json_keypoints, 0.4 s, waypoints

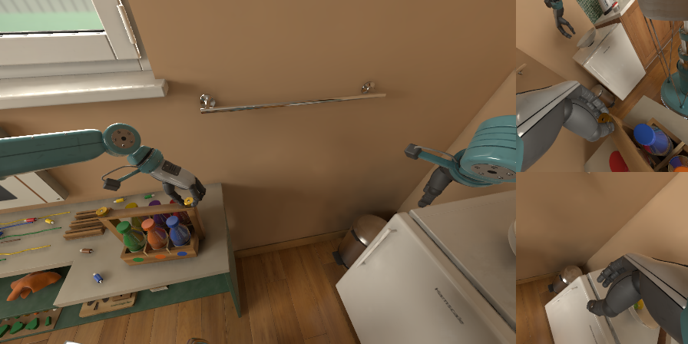R 467 -336 292, 0 0 -100, 77 -64 0, 40, tips 15 20 124, 21 74 126, 4 74 125. L 438 255 201, 0 1 -100, -15 99 1, 17, tips 16 -31 123, 20 -63 125, 4 -64 124. Base. Camera 126 12 642, 72 10 -69, 14 -99 0
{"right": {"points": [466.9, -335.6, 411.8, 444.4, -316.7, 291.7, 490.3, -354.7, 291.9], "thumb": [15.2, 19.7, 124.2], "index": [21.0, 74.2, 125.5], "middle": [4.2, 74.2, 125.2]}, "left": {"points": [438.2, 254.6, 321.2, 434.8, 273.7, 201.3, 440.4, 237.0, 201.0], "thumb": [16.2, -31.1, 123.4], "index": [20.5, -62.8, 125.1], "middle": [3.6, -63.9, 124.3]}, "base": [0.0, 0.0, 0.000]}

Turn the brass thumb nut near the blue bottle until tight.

{"right": {"points": [467.2, -335.7, 411.3, 444.4, -316.7, 291.2, 490.6, -355.0, 291.3], "thumb": [15.3, 19.2, 124.2], "index": [20.9, 74.7, 125.5], "middle": [4.2, 74.6, 125.2]}, "left": {"points": [439.1, 255.2, 322.0, 446.1, 264.0, 202.0, 432.3, 247.1, 201.9], "thumb": [15.5, -50.0, 116.4], "index": [19.9, -48.3, 120.0], "middle": [3.9, -58.9, 122.4]}}
